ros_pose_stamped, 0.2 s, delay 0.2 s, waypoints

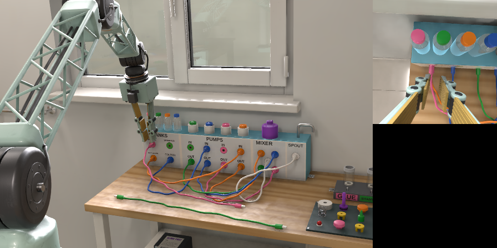R 1085 264 148, 19 -2 -98, -9 -100 0, 23. Camera -576 -621 761, 88 38 -29, 38 -92 -6
pose: {position: {x: 1.0850, y: 0.2638, z: 0.1483}, orientation: {x: 0.994, y: -0.046, z: 0.095, w: 0.003}}
gripper: {position: 0.0232}

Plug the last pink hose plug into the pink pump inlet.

pose: {position: {x: 1.0449, y: 0.2039, z: 0.1683}, orientation: {x: 0.976, y: -0.199, z: 0.088, w: 0.020}}
gripper: {position: 0.0602}
